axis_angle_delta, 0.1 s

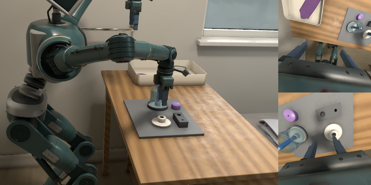R 476 -237 108, 1 1 -100, 0 -100 -1, 52. L 395 132 352, 0 0 -100, 0 -100 0, 110. Base. Camera 88 -1515 691, 20 90 -39, 98 -18 7

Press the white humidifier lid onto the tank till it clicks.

right position: -0.5 -3.2 -2.6; rotation: -0.86 0.41 -0.32 0.2
left position: 0.0 0.0 0.0
base: 0.0 0.0 0.0
